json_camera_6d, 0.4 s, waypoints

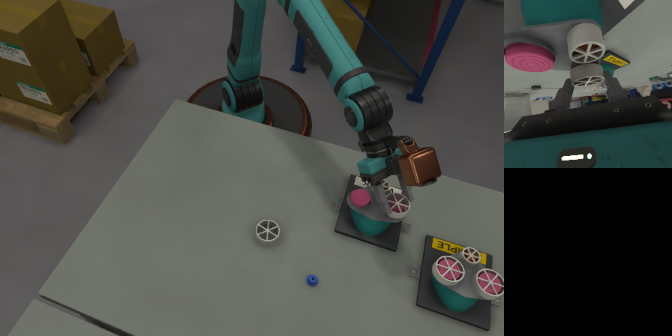R 330 78 918, 35 91 20, 87 -40 30, 56. Camera 884, 0 -59 -80
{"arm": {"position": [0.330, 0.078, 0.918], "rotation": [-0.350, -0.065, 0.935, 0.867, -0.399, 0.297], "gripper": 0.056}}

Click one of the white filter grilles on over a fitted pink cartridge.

{"arm": {"position": [0.330, 0.085, 0.928], "rotation": [-0.351, -0.069, 0.934, 0.871, -0.391, 0.298], "gripper": 0.046}}
